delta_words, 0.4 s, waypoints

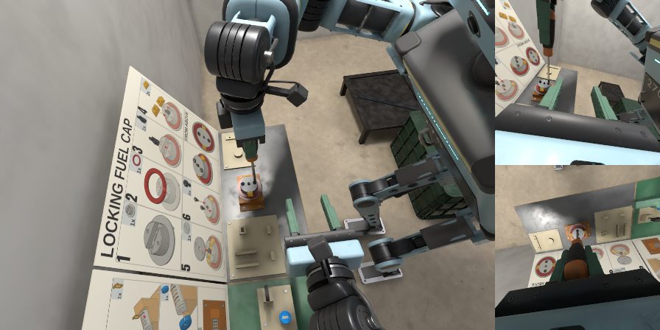R -28 440 316, 0 100 0, 16 0 -99, 29. L 76 478 203, -10 25 96, 99 -1 10, 54. Base. Camera 649, -6 85 52, 100 7 0

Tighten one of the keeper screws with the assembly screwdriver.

R right 1 down 8 near 1 ccw 15 close 29 L right 0 tipaway 0 B500500500
